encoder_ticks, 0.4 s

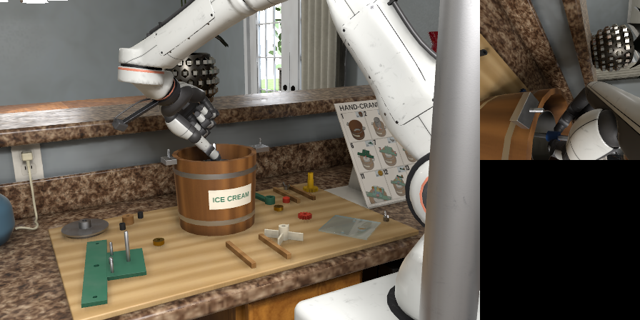R joints -29 27 89 -82 83 31, 664 105 187, -15 -62 -77, 97 -26 2, 4, tips 22 49 176, 22 83 178, 10 64 89, -15 61 79, -31 59 72. Torso joints 572. Base. Camera -346 516 430, 88 -42 -24, -44 -90 -3
1718,2353,3065,1121,2989,2403,4,22,49,176,22,83,178,10,64,89,-15,61,79,-31,59,72,572,0,0,2048

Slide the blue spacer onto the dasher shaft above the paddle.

1719,2372,3086,1117,2960,2452,0,23,60,173,24,71,174,9,64,89,-15,61,79,-30,59,72,572,0,0,2048
